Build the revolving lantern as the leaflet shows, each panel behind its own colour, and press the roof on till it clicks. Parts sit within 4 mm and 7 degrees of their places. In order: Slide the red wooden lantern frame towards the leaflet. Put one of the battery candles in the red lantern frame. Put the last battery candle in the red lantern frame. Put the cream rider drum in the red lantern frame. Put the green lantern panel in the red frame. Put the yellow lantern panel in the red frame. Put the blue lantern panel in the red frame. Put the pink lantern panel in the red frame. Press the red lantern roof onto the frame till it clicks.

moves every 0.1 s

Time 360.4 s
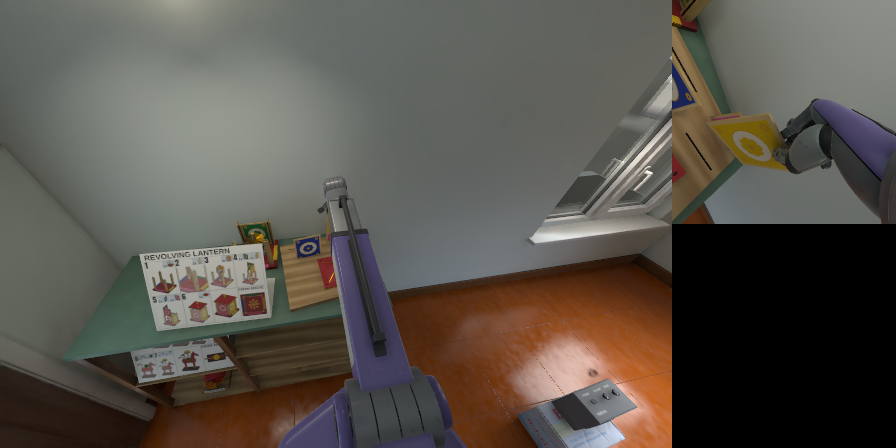C539 R501637451541587527444500583001t515540622i524556622m507555623r492529571l483531563e504596392

R463466495499481501500
R461475495499481501500
R459481496500481500500
R457488495500480500500
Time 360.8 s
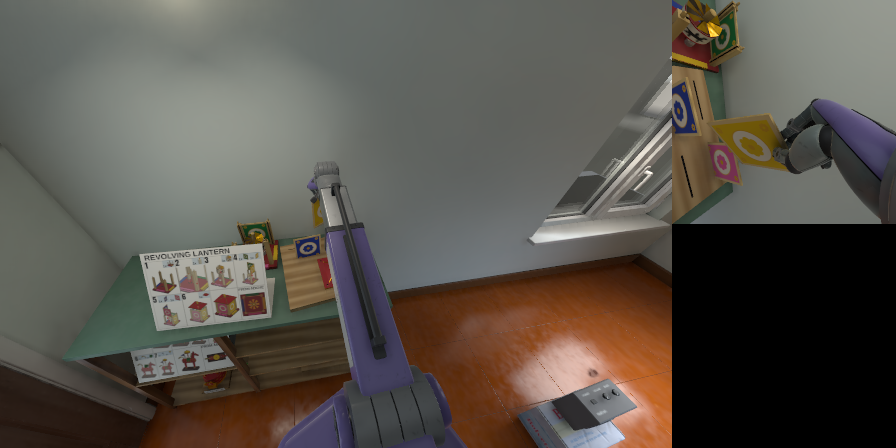C539 R484625449532587537423501564001t515540622i524556622m507555623r492529571l483531563e498586392

R456492495500480501500
R457495495499481501500
R457498496499481501500
R457500496499481501500
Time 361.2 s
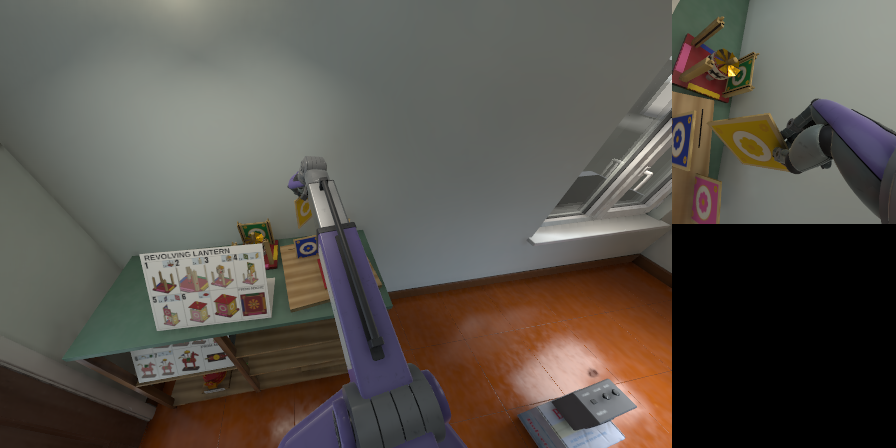C539 R465623447520588544408501539001t515540622i524556622m507555623r492529571l483531563e489583394

R457501495499480500500
R457501495500480500500
R457501496500481501500
R457501496499481501500
